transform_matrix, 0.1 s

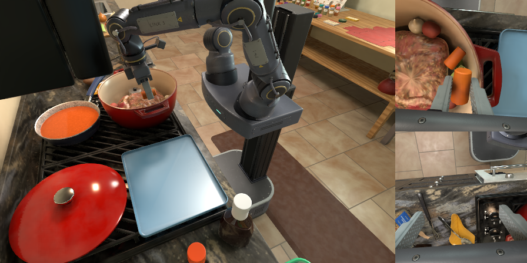R 266 -346 302, 0 0 -100, 0 100 0, 110. L 472 86 156, -16 1 -99, 1 100 1, 25. Base. Camera 575 742 575, -29 -67 -68, -92 40 0
right matrix: -1.000 0.001 -0.002 0.266 0.001 1.000 -0.002 -0.346 0.002 -0.002 -1.000 0.302; gripper: 0.110
left matrix: -0.987 0.014 -0.158 0.472 0.013 1.000 0.007 0.086 0.159 0.005 -0.987 0.156; gripper: 0.025
base: 0.000 0.000 0.000

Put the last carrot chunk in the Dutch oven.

right matrix: -1.000 0.001 -0.002 0.266 0.001 1.000 -0.003 -0.346 0.002 -0.003 -1.000 0.302
left matrix: -0.985 0.004 -0.172 0.478 0.004 1.000 0.000 0.065 0.172 -0.001 -0.985 0.126; gripper: 0.021
